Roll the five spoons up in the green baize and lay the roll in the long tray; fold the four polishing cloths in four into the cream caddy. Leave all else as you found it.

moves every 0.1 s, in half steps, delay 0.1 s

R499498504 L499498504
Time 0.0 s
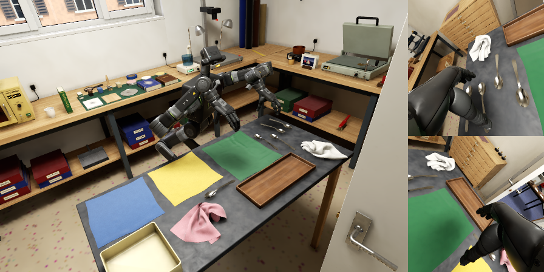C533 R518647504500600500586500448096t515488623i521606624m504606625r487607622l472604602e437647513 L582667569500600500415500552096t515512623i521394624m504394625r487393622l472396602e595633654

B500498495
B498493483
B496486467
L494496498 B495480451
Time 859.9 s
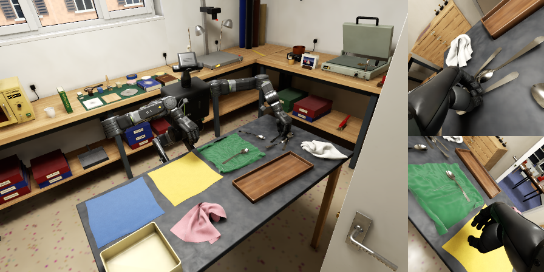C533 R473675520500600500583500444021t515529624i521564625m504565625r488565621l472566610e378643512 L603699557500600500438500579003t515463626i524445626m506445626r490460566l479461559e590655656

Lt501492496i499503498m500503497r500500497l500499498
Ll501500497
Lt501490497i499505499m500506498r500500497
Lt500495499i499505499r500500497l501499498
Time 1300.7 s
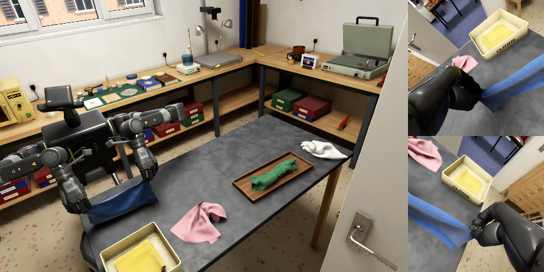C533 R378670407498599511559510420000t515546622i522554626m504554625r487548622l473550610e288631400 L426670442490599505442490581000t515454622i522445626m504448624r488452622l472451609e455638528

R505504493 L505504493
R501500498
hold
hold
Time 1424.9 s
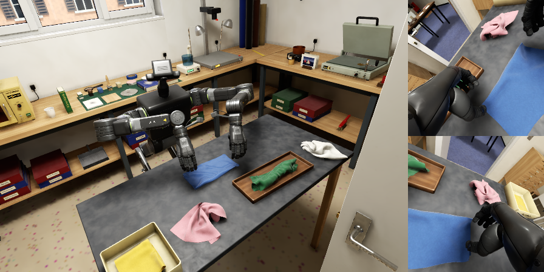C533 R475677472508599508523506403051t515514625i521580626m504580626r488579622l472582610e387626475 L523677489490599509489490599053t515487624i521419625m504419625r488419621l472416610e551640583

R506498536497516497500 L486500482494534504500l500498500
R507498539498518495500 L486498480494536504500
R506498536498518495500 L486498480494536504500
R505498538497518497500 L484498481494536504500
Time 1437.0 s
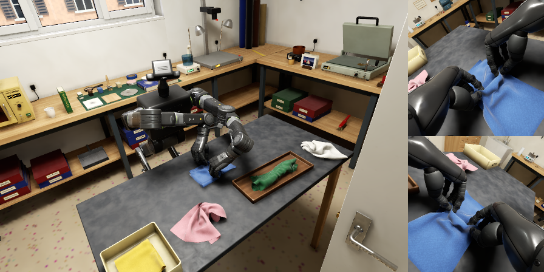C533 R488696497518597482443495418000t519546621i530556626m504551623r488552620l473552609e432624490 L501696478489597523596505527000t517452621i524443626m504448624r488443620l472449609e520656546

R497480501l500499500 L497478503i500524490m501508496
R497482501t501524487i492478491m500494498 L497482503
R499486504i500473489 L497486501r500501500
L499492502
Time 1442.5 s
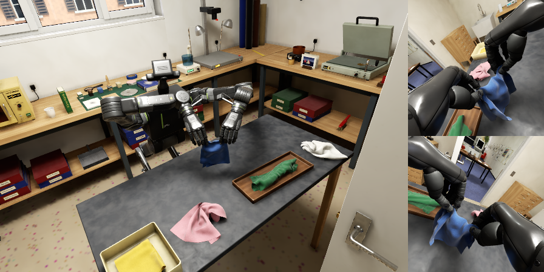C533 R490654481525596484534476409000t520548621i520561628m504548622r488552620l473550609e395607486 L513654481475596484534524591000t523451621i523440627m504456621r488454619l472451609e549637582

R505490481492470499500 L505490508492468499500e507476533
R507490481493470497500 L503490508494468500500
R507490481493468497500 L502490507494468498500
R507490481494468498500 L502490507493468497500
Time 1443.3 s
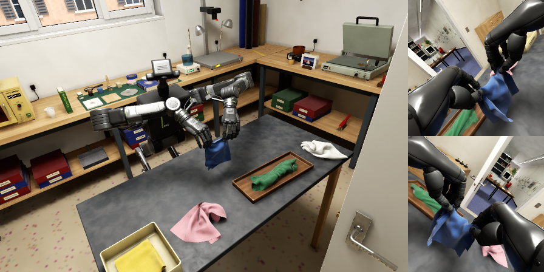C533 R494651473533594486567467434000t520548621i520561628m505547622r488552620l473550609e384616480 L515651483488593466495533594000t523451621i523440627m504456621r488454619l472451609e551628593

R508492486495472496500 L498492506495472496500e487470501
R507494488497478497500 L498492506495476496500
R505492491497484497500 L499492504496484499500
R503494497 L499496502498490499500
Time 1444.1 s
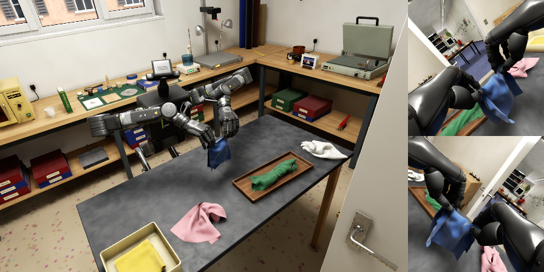C533 R497649470538592490578462450000t520548621i520561628m505547622r488552620l473550609e380621478 L515650483498592461477537590000t523451621i523440627m504456621r488454619l472451609e548621594

hold
hold
hold
hold
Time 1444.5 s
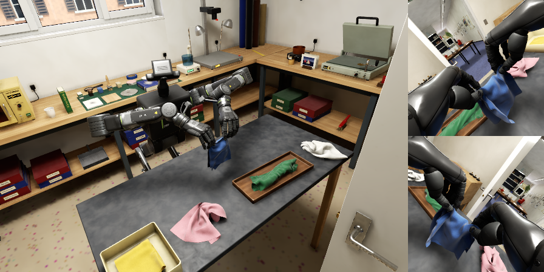C533 R497649470538592490578462450000t520548621i520561628m505547622r488552620l473550609e381621478 L515650483498592461477537590000t523451621i523440627m504456621r488454619l472451609e548621594

R499498504
hold
R499498502
R499498502
hold
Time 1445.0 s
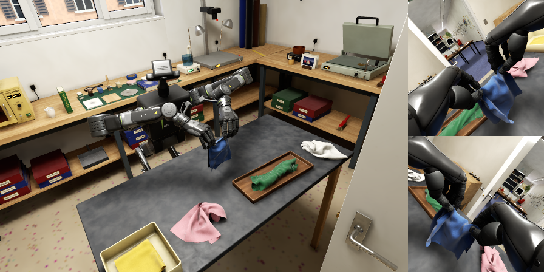C533 R497650470538592490578462450000t520548621i520561628m505547622r488552620l473550609e381621478 L515650483498592461477537590000t523451621i523440627m504456621r488454619l472451609e548621594

hold
L499498504501502498500
R497498501 L499498504502504494500
L499496504503506493500
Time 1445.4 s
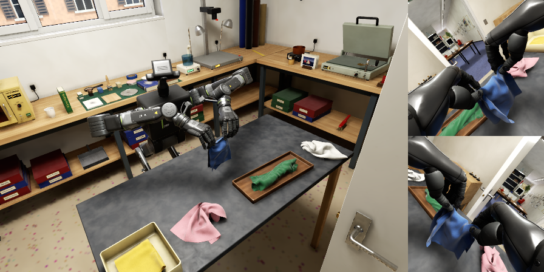C533 R497650470538592490578463450000t520548621i520561628m505547622r488552620l473550609e381621478 L515650483498592462478537590000t523451621i523440627m504456621r488454619l472451609e548621594

L499496502504506491500
R496498500 L501498503504508491500
L501498503504508489500
R496498499 L501498503504508489500
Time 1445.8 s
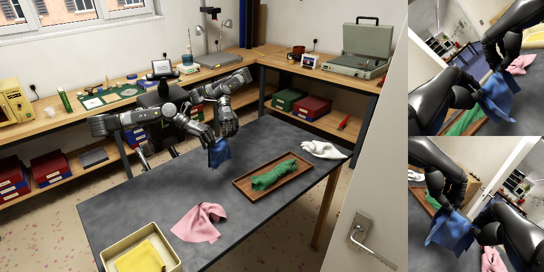C533 R497650470538592490578462450000t520548621i520561628m505547622r488552620l473550609e380621478 L515650483501593464484536592000t523451621i523440627m504456621r488454619l472451609e548621593

R496496499 L500498504502508488500
L502498505502508488500
R496496499 L502498505502508488500
L503498503504506491500
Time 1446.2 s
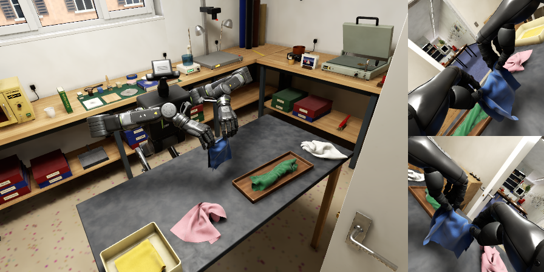C533 R496650470538592490578463450000t520548621i521561628m505547622r488552620l473550609e380622478 L515650483506594465492535593000t523451621i523440627m504456621r488454619l472451609e547620593

R494498498 L503498503503504493500
L503498503501502496500
hold
hold
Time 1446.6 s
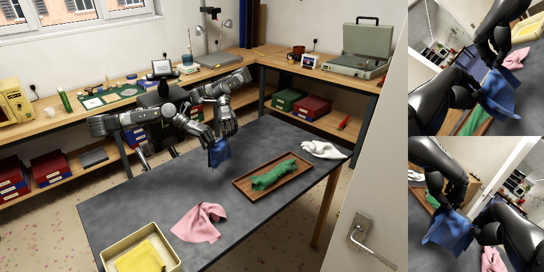C533 R496650470538592490578462451000t521548621i521561628m505547622r488552620l473550609e380622477 L515650483510594466497534594000t523451621i523440627m504456621r488454619l472451609e547620593

hold
hold
hold
hold
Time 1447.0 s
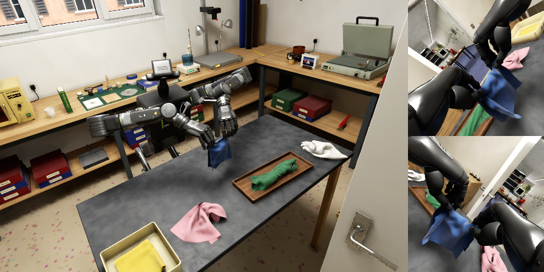C533 R496650470538592490578462451000t521548621i521561628m505547622r488552620l473550609e380622477 L515649484510594466497534594000t523451621i523440627m504456621r488454619l472451609e547620593

hold
R497494497 L503498503
R500492496498500499500 L504496501498498499500
R502488494496500499500 L503492497496498500500
R502488494495502496500 L504490495494498500500
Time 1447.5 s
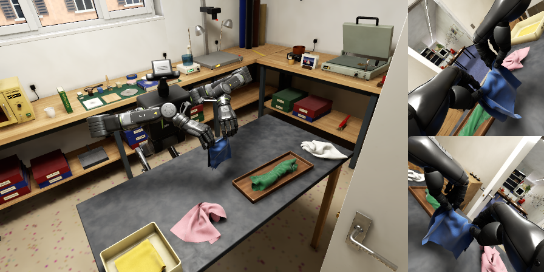C533 R496649469538592490578462451000t521548621i521561628m505547622r488552620l473550609e380622477 L516649483510594466497534594000t523451621i523440627m504456621r488454619l472451609e547620593

R504486495493502495500 L504488495494498500500
R503486497493500495500 L503488497494498500500
R505486498495500496500 L501490496494498500500
R503490499497500497500 L501492498
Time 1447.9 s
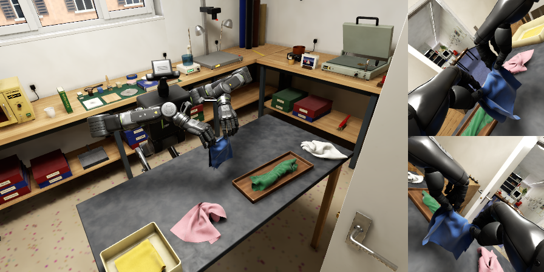C533 R498647468540591486577459452000t520548621i521561628m505547622r488552620l473550609e381621478 L516647482510592462496538592000t523451621i523440627m504456621r488454619l472451609e547620593

R502494501
hold
hold
hold
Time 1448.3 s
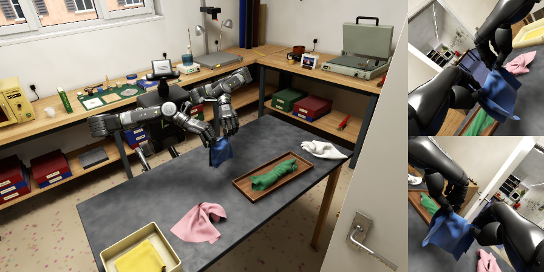C533 R498646468541590485577457452000t520548621i520561628m505547622r488552620l473550609e381621478 L516647481510591461495540592000t523451621i523440627m504456621r488454619l472451609e547620592

hold
L500496500
Le496494499
hold
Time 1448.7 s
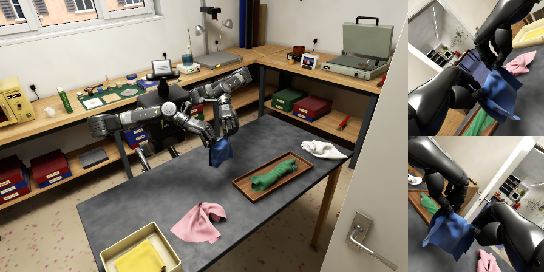C533 R498646468541590485577457452000t520548621i520561628m505547622r488552620l473550609e381621478 L516646481510591461495540592000t523451621i523440627m504456621r488454619l472451609e547620592

hold
hold
hold
B500499500
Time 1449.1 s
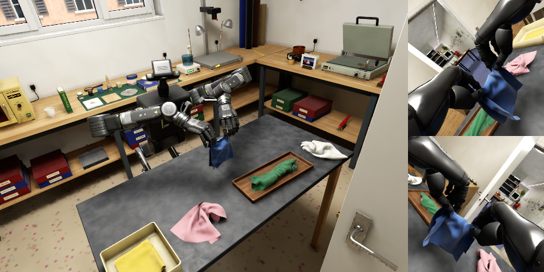C533 R498646468541590485577457452000t520548621i520561628m505547622r488552620l473550609e381621478 L517646481510591461495540592000t523451621i523440627m504456621r488454619l472451609e547619593

B500494500
B500487500
B500478500
B500470500
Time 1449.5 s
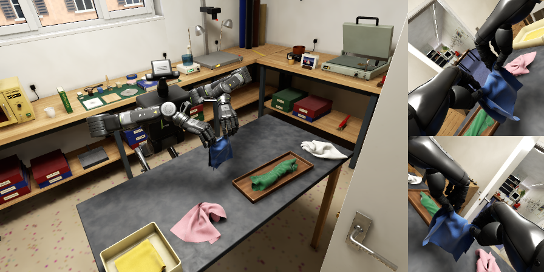C533 R497646467541590485577457453000t520548621i520561628m505547622r488552620l473550609e379621476 L515646480510591461495540592000t523451621i523440627m504456621r488454619l472451609e545619591

B500463500
B500457500
B500451500
B500445500
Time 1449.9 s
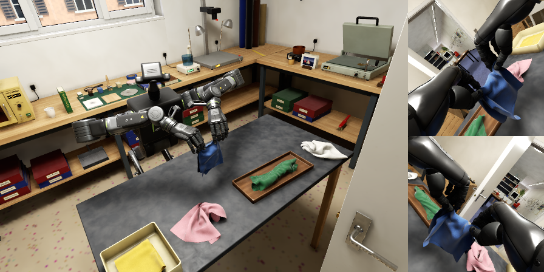C533 R484646457541590485577457452000t520548621i520561628m505547622r488552620l473550609e366622467 L502646470510591461495540592000t523451621i523440627m504456621r488454619l472451609e532619582

B501441499
B501437499
B500434500
B500432500
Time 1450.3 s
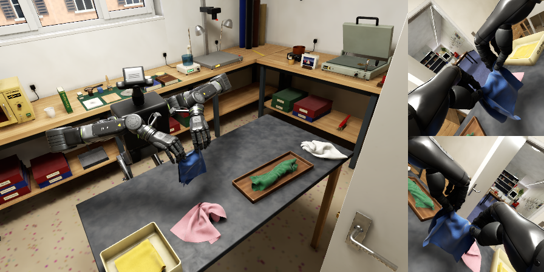C533 R464646442541590485577457452000t520548621i520561628m505547622r488552620l473550609e346621452 L482646456510591461495540592000t523451621i523440627m504456621r488454619l472451609e512619567

B500432500
B500432500
B500434500
B500434500
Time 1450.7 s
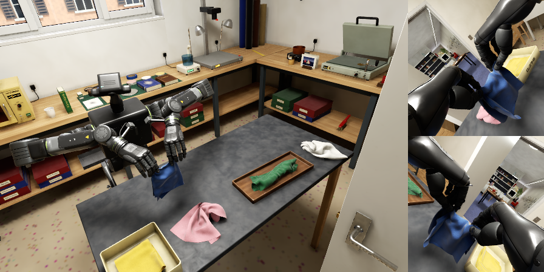C533 R439646425541590485577457452000t520548621i520561628m505547622r488552620l473550609e322621435 L457646438510591461496540592000t523451621i523440627m504456621r488454619l472451609e488619550

B500438499
B500442499
B501446500
B501452500
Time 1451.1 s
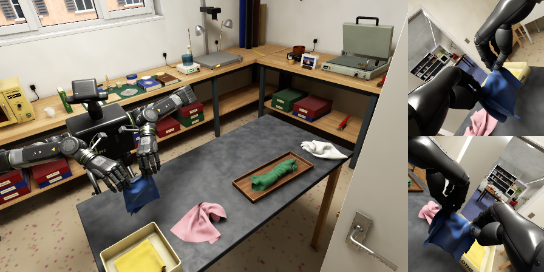C533 R414646407541590485576457452000t520548621i520561628m505547622r488552620l473550609e295621416 L433646420510591461496540592000t523451621i523440627m504456621r488454619l472451609e461619530

B500458500
B500465500
B500472500
B500480500
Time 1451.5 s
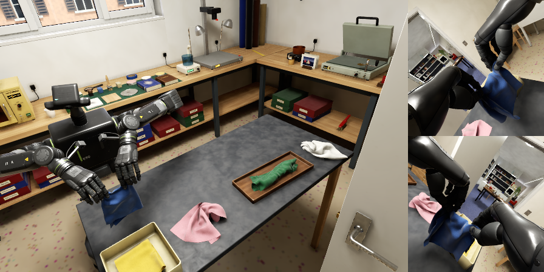C533 R402646398541590485577457452000t520548621i520561628m505547622r488552620l473550609e285621408 L420646411510592461496540592000t523451621i523440627m504456621r488454619l472451609e451619523

B500488500
hold
hold
hold
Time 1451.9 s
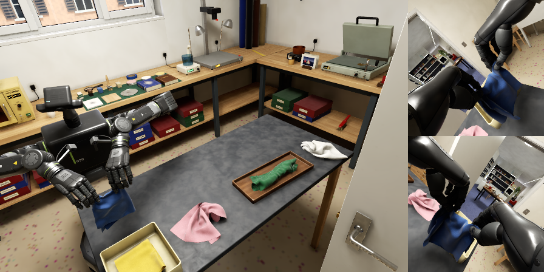C533 R397646394541590485576457452000t520548621i520561628m505547622r488552620l473550609e280621405 L415646407510591461496540592000t523451621i523440627m504456621r488454619l472451609e446619519

hold
hold
R497498501
hold
